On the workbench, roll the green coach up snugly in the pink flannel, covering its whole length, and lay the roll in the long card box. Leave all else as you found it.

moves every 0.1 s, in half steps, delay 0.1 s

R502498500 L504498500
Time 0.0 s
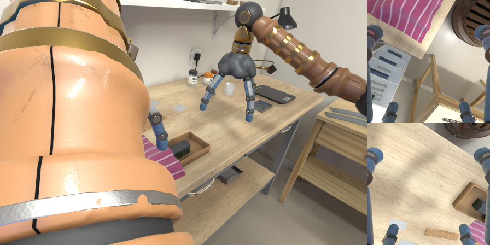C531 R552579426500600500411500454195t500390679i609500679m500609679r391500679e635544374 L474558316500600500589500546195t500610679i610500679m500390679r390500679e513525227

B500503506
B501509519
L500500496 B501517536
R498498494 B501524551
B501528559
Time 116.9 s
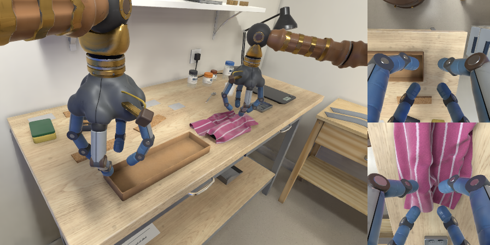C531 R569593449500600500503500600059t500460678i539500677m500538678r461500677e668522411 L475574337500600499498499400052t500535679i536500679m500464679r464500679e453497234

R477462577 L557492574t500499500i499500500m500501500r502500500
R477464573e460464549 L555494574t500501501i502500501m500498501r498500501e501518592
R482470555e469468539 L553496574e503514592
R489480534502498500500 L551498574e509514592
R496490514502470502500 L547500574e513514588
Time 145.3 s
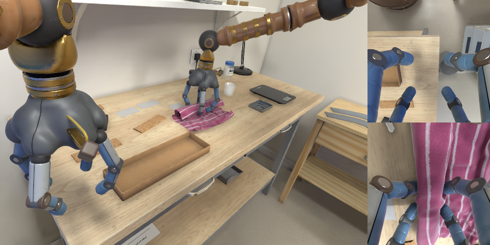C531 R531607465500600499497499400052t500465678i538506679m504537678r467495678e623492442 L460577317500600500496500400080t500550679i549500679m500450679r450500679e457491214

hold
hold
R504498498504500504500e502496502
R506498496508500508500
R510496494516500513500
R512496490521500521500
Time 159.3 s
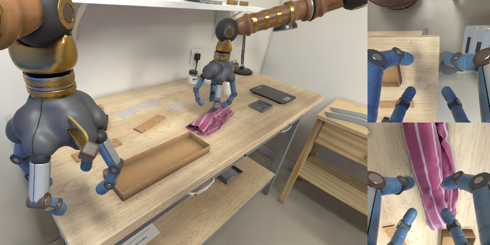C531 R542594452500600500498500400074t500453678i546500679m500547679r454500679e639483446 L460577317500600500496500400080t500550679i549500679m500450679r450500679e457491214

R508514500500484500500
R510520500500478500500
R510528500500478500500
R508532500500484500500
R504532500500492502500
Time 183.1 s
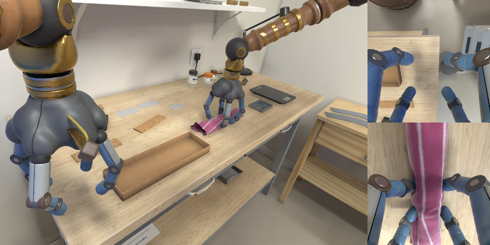C531 R553607444500600500497500400059t500461680i541501680m501540679r461499680e641480447 L460577317500600500496500400080t500550679i549500679m500450679r450500679e457491214

R500500496t500501499i497499499m499493499r508501499
R498500496m498492499r503501499
Rt500507498i491498497m498493497r507502497
Rt500511497i486498495m497489495r511503495
R502500498t500514496i483498494m497485494r515503494
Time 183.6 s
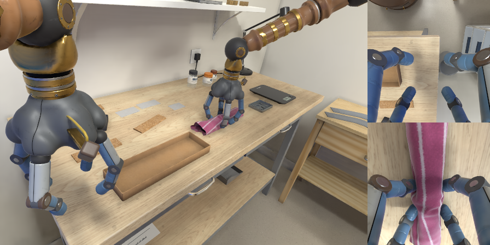C531 R552607443500600500497500400056t500462680i539502680m503538680r464497680e640480447 L460577317500600500496500400080t500550679i549500679m500450679r450500679e457491214

Rm497486494r515503494
hold
Rt500510496
hold
hold
R502490500
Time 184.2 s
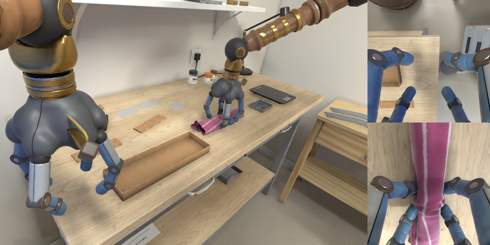C531 R552607443500600500497500400051t500465679i537506679m505536679r467495679e640480447 L460577317500600500496500400080t500550679i549500679m500450679r450500679e457491214

R502476500
R500458500
R498442500e502464512
R496438494e498462512
R491442482e496468510
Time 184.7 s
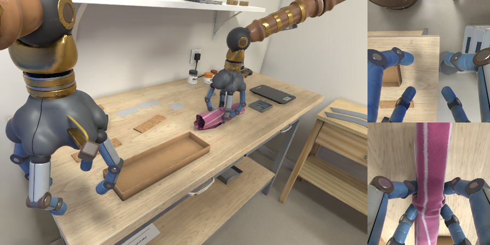C531 R552597444500600500497500400051t500465679i537506679m505536678r467495679e642475449 L460577317500600500496500400080t500550679i549500679m500450679r450500679e457491214

R487454460e488482506
R480464443e478494503
R473476423e468502501
R471484409e456512498
R469488401e450518496
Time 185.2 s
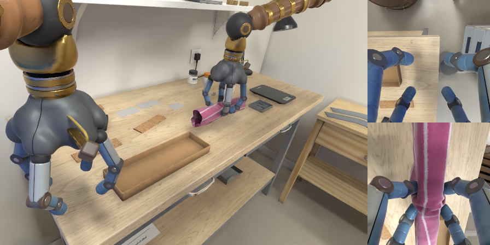C531 R546587429500600500497500400051t500465679i537506679m505536678r467495679e639470450 L460577317500600500496500400080t500550679i549500679m500450679r450500679e457491214

R469488401e446520494
R469490401e442524490
R467492401e438524488
R463494403
R461496403
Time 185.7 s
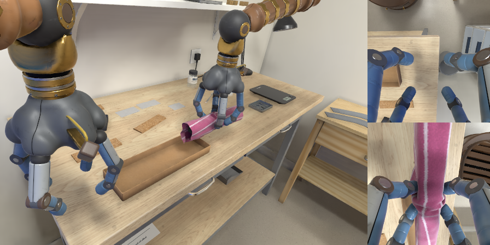C531 R536585402500600500497500400051t500465679i537506679m505536678r467495679e624476448 L460577317500600500496500400080t500550679i549500679m500450679r450500679e457491214

R459500405
R455504410
R451508412
R449510412498500502500e417528459
R449508416
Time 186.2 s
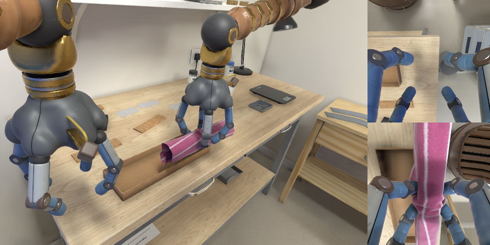C531 R523586376500600500497500400051t500465679i537506679m505536678r467495679e602485440 L460577317500600500496500400080t500550679i549500679m500450679r450500679e457491214

R455508422
R468506443
R481504465
R494500486
hold
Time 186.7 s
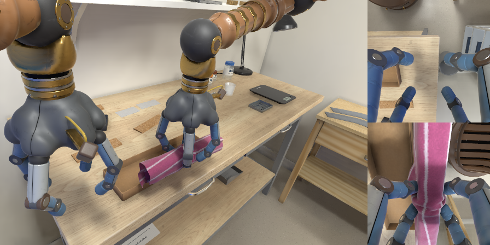C531 R512588360500600500497500400051t500465679i537506679m505535678r467495679e586491430 L460577317500600500496500400080t500550679i549500679m500450679r450500679e457491214

R504498500
hold
hold
hold
R502498500
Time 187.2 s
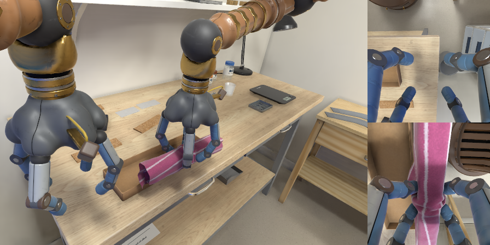C531 R512588360500600500497500400051t500465679i537506679m505535678r467495679e585491430 L460577317500600500496500400080t500550679i549500679m500450679r450500679e457491214

hold
hold
hold
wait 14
R510502494
R516506487
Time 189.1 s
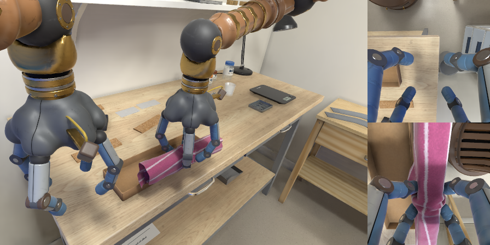C531 R512588360500600500497499400051t500465679i537506679m505535678r467495679e585491430 L460577317500600500496500400080t500550679i549500679m500450679r450500679e457491214

R517514483
R516520487
R500524502
R485524521
R473516533
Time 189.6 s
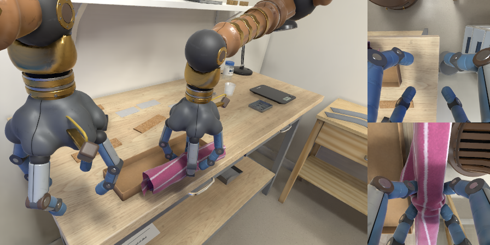C531 R514593358500600500497500400051t500465679i537506679m505535678r467495679e586494428 L460577317500600500496500400080t500550679i549500679m500450679r450500679e457491214

R465506539
R463504539e484486499
R465506539
R465508539
R467512537
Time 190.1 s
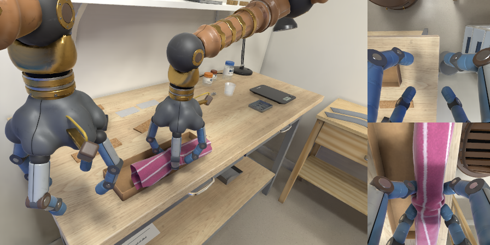C531 R505597368500600499497499400051t500465679i537506679m505535678r467495679e584493428 L460577317500600500496500400080t500550679i549500679m500450679r450500679e457491214

R473518533
R479522527
R487524516
R496524508
R502520502
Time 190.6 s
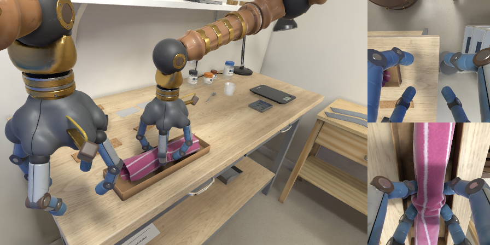C531 R497603376500600499497499400051t500465679i537506679m505535678r467495679e581494426 L460577317500600500496500400080t500550679i549500679m500450679r450500679e457491214

R502512500
R502506500
hold
R504498500
hold
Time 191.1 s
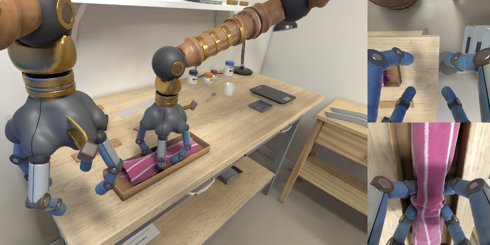C531 R497606376500600499497499400051t500465679i537507679m505535678r467494679e581496424 L460577317500600500496500400080t500550679i549500679m500450679r450500679e457491214

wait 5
R504500500t500508496i487496495m496490496r510506496
Rt500501498i495496497m496497498r501506498
Rt500493499i505493499m496506500r492505500
Rt500491500i508493500m495509500r489505500
Rt500492500i509493501m495509501r489505501
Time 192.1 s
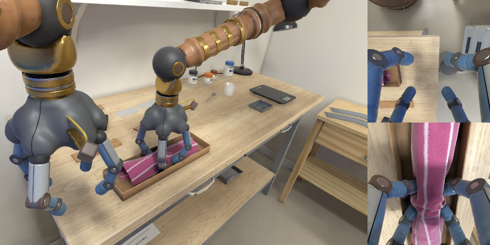C531 R497606376500600500497500400055t500462678i537506678m504537678r464496678e581496425 L460577317500600500496500400080t500550679i549500679m500450679r450500679e457491214

hold
Rt500499500i502499500m500502500r498501500
Ri500501500r500499500
R502494500t500502500i496501499m501496499r504499499
R502486500t500505499i492501498m500492498r509499498
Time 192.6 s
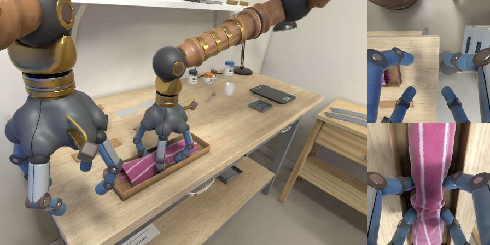C531 R497606376500600499497499400070t500455679i545500679m500545678r455500679e581496425 L460577317500600500496500400080t500550679i549500679m500450679r450500679e457491214

R504474500t500508497i488500496m500488496r513500496e492482508
R504458502t500498501i503500501m500503501r497500501
R508448502m499506502r494501501
R518444501t500495502i507499503m498507503r493502502
R536442501t500499500i503500501m500503501r497501501
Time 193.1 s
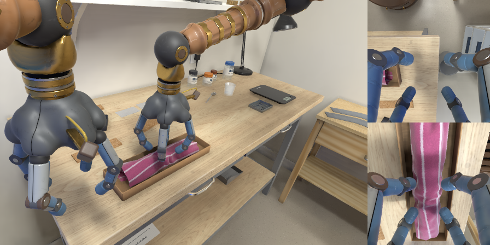C531 R498596377499600500497500400068t500456679i544500679m500544679r457500678e582491428 L460577317500600500496500400080t500550679i549500679m500450679r450500679e457491214

R554442500
R568444502i499500500m500499500r501500500
R578446503e547470536
R582446503i499500500
R580450501
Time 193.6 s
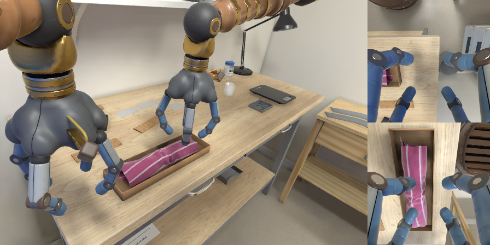C531 R514580377498600500497500400070t500455679i545500679m500545679r455500679e594484438 L460577317500600500496500400080t500550679i549500679m500450679r450500679e457491214

R566460502
R546472500
R526484501
hold
R504500500
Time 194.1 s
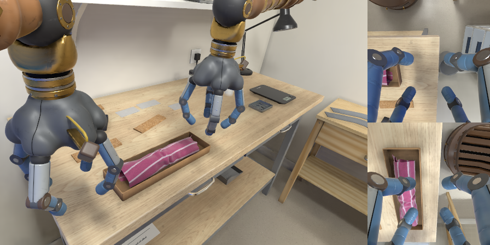C531 R527572377499600500497500400069t500455679i545500679m500544679r456500679e605479444 L460577317500600500496500400080t500550679i549500679m500450679r450500679e457491214

hold
hold
hold
hold
hold
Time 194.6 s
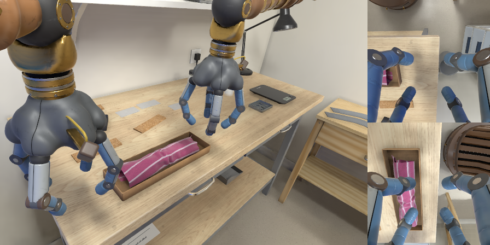C531 R527572377500600499497499400069t500455679i545500679m500544679r456500679e605479444 L460577317500600500496500400080t500550679i549500679m500450679r450500679e457491214

hold
hold
hold
hold
hold
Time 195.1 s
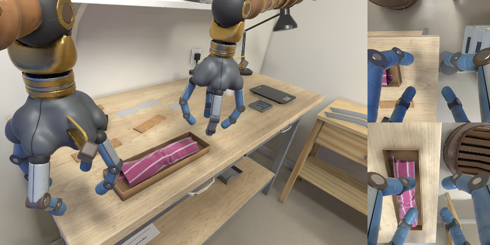C531 R527572377500600500497499400069t500455679i545500679m500544679r456500679e605479444 L460577317500600500496500400080t500550679i549500679m500450679r450500679e457491214

done
